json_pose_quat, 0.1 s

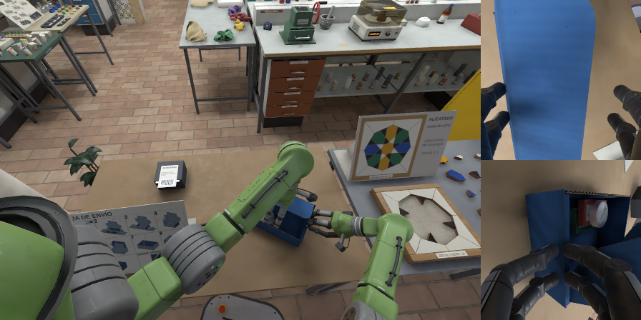R 452 -179 82, 19 69 -70, 19 68 71, 3, tips 18 -9 147, 18 10 147, -18 10 147, -18 -10 146. L 439 -42 191, 1 0 -100, -96 26 -1, 119, tips 19 67 146, 18 -68 146, -18 -69 146, -18 66 147. Base. Camera 104 16 836, 60 14 -79, 22 -97 0
{"right": {"position": [0.452, -0.179, 0.082], "rotation": [0.054, 0.125, 0.914, 0.383], "gripper": 0.003, "thumb": [0.018, -0.009, 0.147], "index": [0.018, 0.010, 0.147], "middle": [-0.018, 0.010, 0.147], "ring": [-0.018, -0.010, 0.146]}, "left": {"position": [0.439, -0.042, 0.191], "rotation": [0.002, -0.607, 0.795, -0.003], "gripper": 0.119, "thumb": [0.019, 0.067, 0.146], "index": [0.018, -0.068, 0.146], "middle": [-0.018, -0.069, 0.146], "ring": [-0.018, 0.066, 0.147]}, "base": [0.000, 0.000, 0.000]}

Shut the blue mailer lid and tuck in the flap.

{"right": {"position": [0.450, -0.178, 0.077], "rotation": [0.052, 0.126, 0.915, 0.379], "gripper": 0.000, "thumb": [0.018, -0.010, 0.147], "index": [0.018, 0.005, 0.146], "middle": [-0.018, 0.006, 0.146]}, "left": {"position": [0.439, -0.042, 0.190], "rotation": [0.000, -0.607, 0.795, 0.000], "gripper": 0.115, "thumb": [0.019, 0.067, 0.147], "index": [0.018, -0.065, 0.147], "middle": [-0.018, -0.065, 0.147]}}
